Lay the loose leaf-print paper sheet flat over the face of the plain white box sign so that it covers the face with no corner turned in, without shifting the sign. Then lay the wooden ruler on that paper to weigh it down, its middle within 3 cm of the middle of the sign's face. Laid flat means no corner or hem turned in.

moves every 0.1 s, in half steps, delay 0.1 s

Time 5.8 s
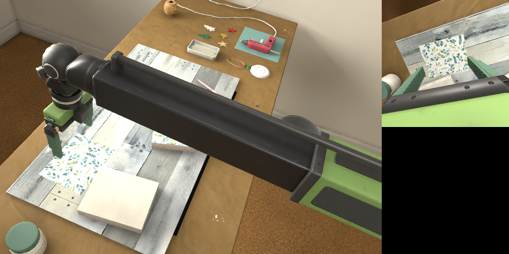C549 R443675378492600504542500591110e472607366

R500568500e502560501
R500558500e503560499
R500546500e503546499
R500530500e502530501
hold
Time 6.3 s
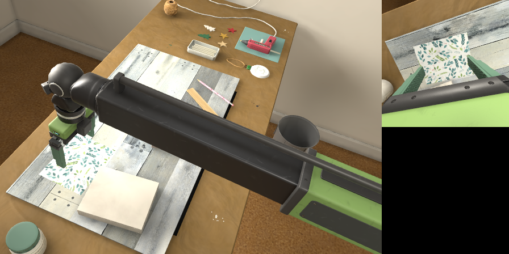C549 R443686379491600504542500591110e472619365

hold
hold
R496500499501498503500
R491500499501496503500
R489500498
R493498500501498503500
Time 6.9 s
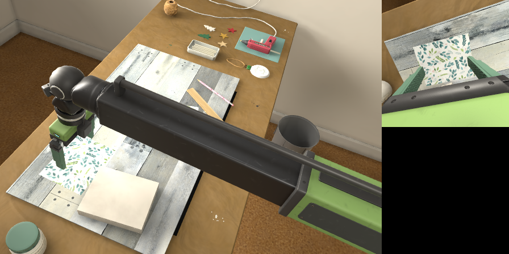C549 R443687378490599504541500591110e472621365

hold
hold
R500500500
hold
R500506500
R500518500e500518500
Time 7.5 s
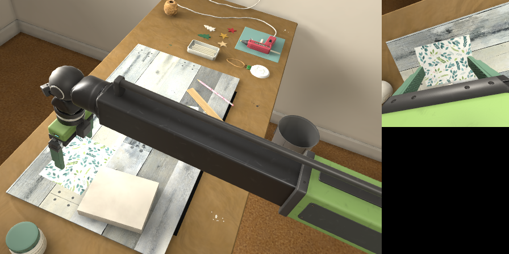C549 R442687378489599504541500591110e472620365

R500536500e500536500
R500554500e497548501
R500562500e497558501
R500560500e500560500
R500548500e500548500
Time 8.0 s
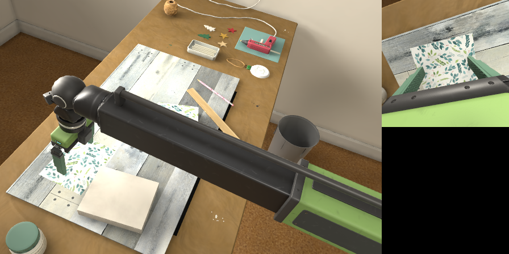C549 R442695378489599504541500591110e472627365

hold
hold
hold
hold
R499502502500500500490
R499502502500500500490
